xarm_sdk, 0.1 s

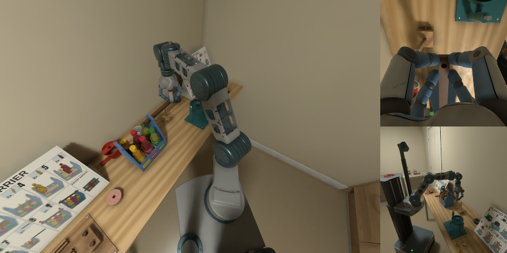R 620 148 226, 0 -1 -100, -100 -3 0, 25, tips 0 -22 155, 23 0 156, 0 23 156, -22 0 156. Base. Camera 13 149 733, 59 -11 -80, -19 -98 0
arm.set_servo_cartesian([620.3, 147.8, 226.1, 179.8, -0.4, -88.4])
arm.set_gripper_position(134)
arm.move_thumb(0.0, -21.7, 155.4)
arm.move_index(23.2, 0.0, 156.2)
arm.move_middle(0.0, 22.7, 156.2)
arm.move_ring(-22.3, 0.0, 156.1)
base.move(0.0, 0.0, 0.0)

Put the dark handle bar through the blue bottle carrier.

arm.set_servo_cartesian([590.0, 176.1, 226.0, 179.2, -0.7, -88.4])
arm.set_gripper_position(57)
arm.move_thumb(0.0, 0.6, 143.2)
arm.move_index(-16.7, 1.0, 127.4)
arm.move_middle(2.0, -16.3, 128.3)
arm.move_ring(15.7, 1.0, 129.2)
base.move(0.1, 0.0, 0.0)
